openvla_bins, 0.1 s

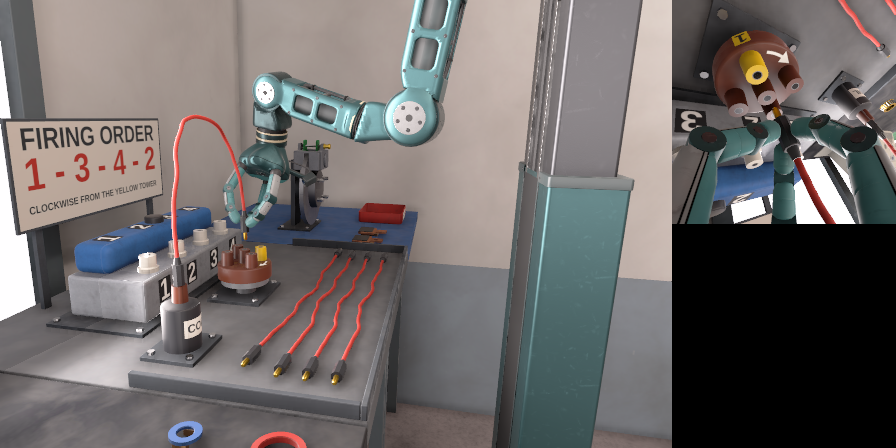R -166 -9 875, -28 92 -26, -15 -31 -94, 12, tips 0 -12 150, 14 8 152, -13 8 151. Base. Camera 1130, 2 -98 -22

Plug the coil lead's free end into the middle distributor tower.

127 130 129 128 128 128 0 128 128 128 128 128 128 128 128 128 128 128 128
